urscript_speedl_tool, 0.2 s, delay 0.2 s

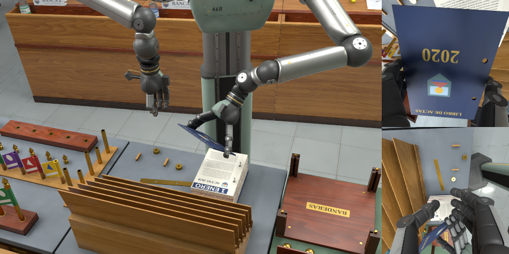R -164 843 1170, 3 100 1, 29 -2 96, 20, tips 0 -20 145, 23 18 146, 0 18 147, -23 19 147. L 0 934 1099, -59 70 -41, 70 19 -68, 126, tips 0 82 141, 23 -81 142, 0 -81 142, -23 -81 142. Base. Camera 1165, -4 62 78, 100 6 0

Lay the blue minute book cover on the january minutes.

speedl(in_tool([0.010, 0.000, 0.059, -0.01, -0.02, -0.07]), a=5) # right
rq_move(214) # right
set_thumb([0.000, 0.000, 0.000]) # right
set_index([0.000, 0.000, 0.000]) # right
set_middle([0.000, 0.000, 0.000]) # right
set_ring([0.000, 0.000, 0.000]) # right
speedl(in_tool([0.089, 0.061, 0.105, -0.39, 0.90, -0.45]), a=5) # left
rq_move(0) # left
set_thumb([0.000, 0.000, 0.000]) # left
set_index([0.000, 0.000, 0.000]) # left
set_middle([0.000, 0.000, 0.000]) # left
set_ring([0.000, 0.000, 0.000]) # left
set_base([0.000, 0.000, 0.00])
